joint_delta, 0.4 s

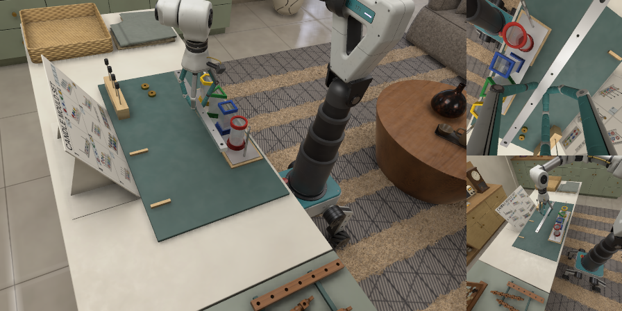R joints 101 34 -104 91 -81 82 -125, 534 -84 953, -2 0 -100, 100 1 -2, 14, tips 0 -21 199, 3 9 197, -7 8 196. Torso joints 354. Base. Camera 881 711 1664, -37 -58 -73, -89 44 10

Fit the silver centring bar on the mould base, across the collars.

R539624495699506519569486t500520494i491484494m509489496 T498 B500500500
